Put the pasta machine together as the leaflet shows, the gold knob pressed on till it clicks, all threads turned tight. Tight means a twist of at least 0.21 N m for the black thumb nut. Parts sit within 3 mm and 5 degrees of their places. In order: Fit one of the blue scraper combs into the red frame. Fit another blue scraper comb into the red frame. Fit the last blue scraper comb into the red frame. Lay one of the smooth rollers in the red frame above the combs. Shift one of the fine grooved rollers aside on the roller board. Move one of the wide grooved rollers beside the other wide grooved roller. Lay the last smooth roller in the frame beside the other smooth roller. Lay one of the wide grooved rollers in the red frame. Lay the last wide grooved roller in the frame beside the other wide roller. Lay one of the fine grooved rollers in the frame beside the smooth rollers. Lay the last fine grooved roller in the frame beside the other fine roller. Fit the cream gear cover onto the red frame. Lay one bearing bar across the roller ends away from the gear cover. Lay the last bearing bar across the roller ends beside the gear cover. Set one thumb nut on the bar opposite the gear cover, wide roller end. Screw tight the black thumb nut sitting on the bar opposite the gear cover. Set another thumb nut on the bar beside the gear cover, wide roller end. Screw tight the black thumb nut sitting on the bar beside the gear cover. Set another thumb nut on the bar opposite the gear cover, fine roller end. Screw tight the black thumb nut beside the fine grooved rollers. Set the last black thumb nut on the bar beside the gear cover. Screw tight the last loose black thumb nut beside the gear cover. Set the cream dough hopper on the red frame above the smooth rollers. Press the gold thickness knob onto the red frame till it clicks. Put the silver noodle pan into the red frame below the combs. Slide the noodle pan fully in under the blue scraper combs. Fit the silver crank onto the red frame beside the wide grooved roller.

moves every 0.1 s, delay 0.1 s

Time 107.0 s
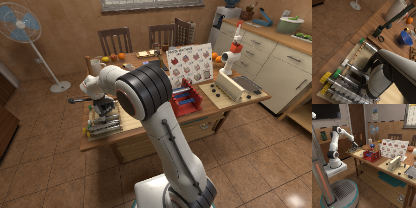C546 R423664375511593466471536589007t525546654i525587656m509562594r486557584l470557576e497545305 E482546

R501489500m500501496r500501497l500501497
R502479500
R509473502502500501500
R518471505504499501500m500502499r499502498l500501499
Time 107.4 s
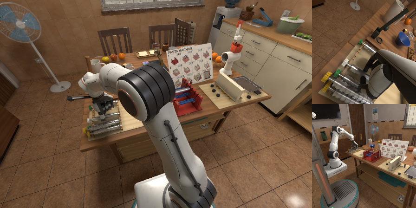C546 R424657376511594467471535589007t524546654i525587656m509562590r486558581l469558573e500543303 E482546

R531472508506499502500
R541473512507500503500
R547473513508500503500r500502499
R547474513509500503500
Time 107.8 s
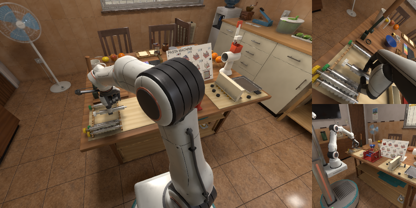C546 R440646381507597477469524592008t524546654i525587656m509564589r485560580l469559572e513536294 E482546

R547474512509500503500
R546474512509500502500
R547474513509500502500
R546477513509499502500
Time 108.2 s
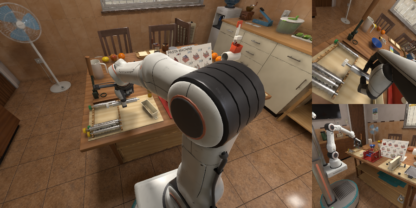C546 R462634389501600493468507594008t524546654i525587656m509564589r486561579l469559572e525532281 E482546

R548481513509500502500
R550486514509500502500
R549491514510500503500
R547496513509500503500
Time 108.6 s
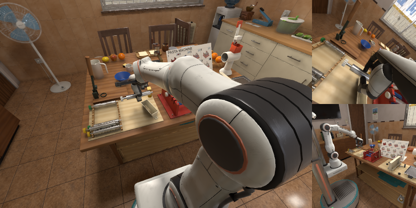C546 R480629395496600506467494594008t524546654i525587656m509564589r486561579l469559572e532531270 E482546

R542499511508500502500
R537500510507500501500
R533500509507500501500
R531501509506500501500
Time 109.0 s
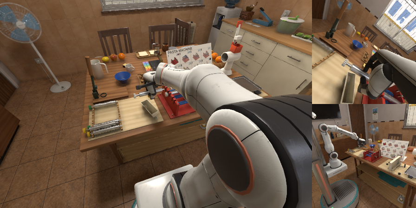C546 R498629401492598518467481593008t524546654i525587656m509564589r486561579l469559572e532531266 E482546

R529502508505500501500
R528502508505500502500
R529502507506500502500
R530502508506500502500
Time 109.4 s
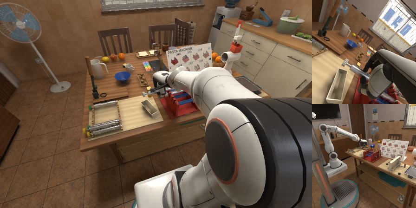C546 R511630405489596526468472591008t524546654i525587656m509564589r486561579l469559572e531531267 E482546

R533502509507500501500
R539503511508500502500
R545504513509500503500
R549504514509500503500
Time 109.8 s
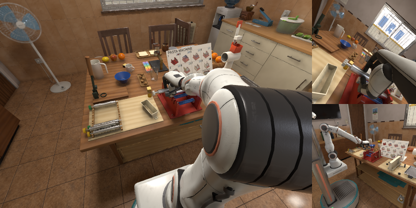C546 R528632411485591537469460586008t524546654i525587656m509564589r486561579l469559572e531531274 E482546

R549504514510500503500
R540503512508500502500
R530502509506500501500
R515501504
